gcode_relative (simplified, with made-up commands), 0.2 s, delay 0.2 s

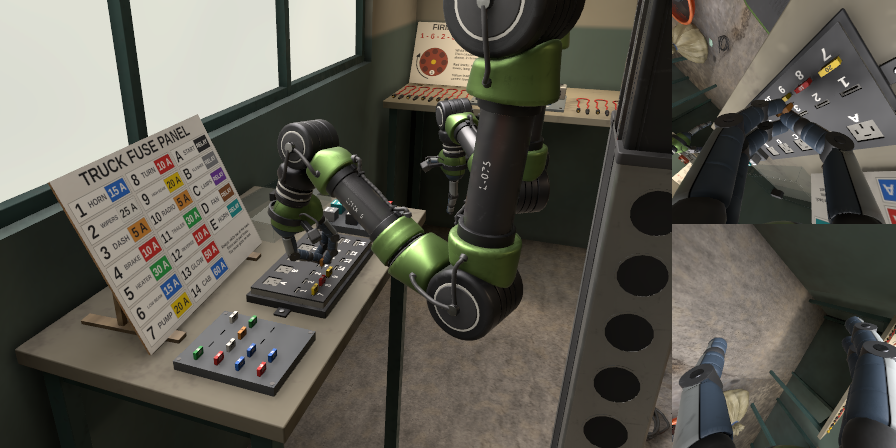R 299 -581 2, 34 -52 -78, 55 -57 61, 126, tips 0 -75 146, 12 74 147, -12 74 147. L 389 50 76, -19 -44 -88, 71 56 -43, 0, tips 0 5 143, 12 -7 146, -12 0 143. Base. Camera 12 938 572, 33 -85 -41, -93 -36 0

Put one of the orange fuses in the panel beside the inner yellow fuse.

T2 G91 G1 X-0.6 Y-4.1 Z-10.6
